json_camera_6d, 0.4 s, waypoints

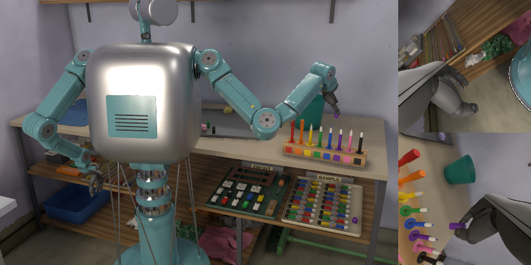R 541 -86 1459, 53 81 25, 16 -38 91, 3, tips 16 33 124, 17 57 126, 6 45 63. L -480 276 1728, -1 99 13, -20 13 -97, 46, tips 15 -16 124, 21 -77 125, 4 -77 125. Base. Camera 1456, -4 -92 -38
{"right": {"position": [0.541, -0.086, 1.459], "rotation": [-0.835, 0.441, 0.329, 0.157, -0.383, 0.910], "gripper": 0.003, "thumb": [0.016, 0.033, 0.124], "index": [0.017, 0.057, 0.126], "middle": [0.006, 0.045, 0.063]}, "left": {"position": [-0.480, 0.276, 1.728], "rotation": [0.980, 0.035, -0.194, -0.197, 0.128, -0.972], "gripper": 0.046, "thumb": [0.015, -0.016, 0.124], "index": [0.021, -0.077, 0.125], "middle": [0.004, -0.077, 0.125]}, "base": [0.000, 0.000, 0.000]}

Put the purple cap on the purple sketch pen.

{"right": {"position": [0.551, -0.061, 1.436], "rotation": [-0.835, 0.442, 0.326, 0.153, -0.384, 0.911], "gripper": 0.001, "thumb": [0.017, 0.042, 0.121], "index": [0.017, 0.047, 0.122], "middle": [0.006, 0.045, 0.063]}, "left": {"position": [-0.480, 0.276, 1.728], "rotation": [0.980, 0.036, -0.195, -0.198, 0.131, -0.971], "gripper": 0.046, "thumb": [0.015, -0.016, 0.124], "index": [0.021, -0.078, 0.125], "middle": [0.004, -0.078, 0.125]}, "base": [0.000, 0.001, 0.000]}
